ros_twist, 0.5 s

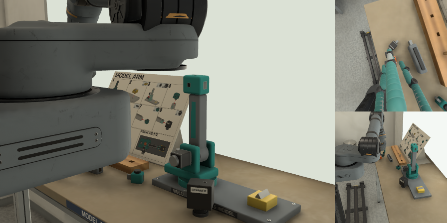R 332 494 57, 3 50 -87, 89 39 25, 52. Base. Camera -136 -423 373, 69 70 -19, 71 -71 -1

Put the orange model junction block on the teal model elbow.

twist: {linear: {x: 0.002, y: 0.022, z: -0.036}, angular: {x: 0.00, y: 0.00, z: 0.00}}
gripper: {position: 0.052}
cmd_vel: {linear: {x: 0.000, y: 0.000}, angular: {z: 0.000}}
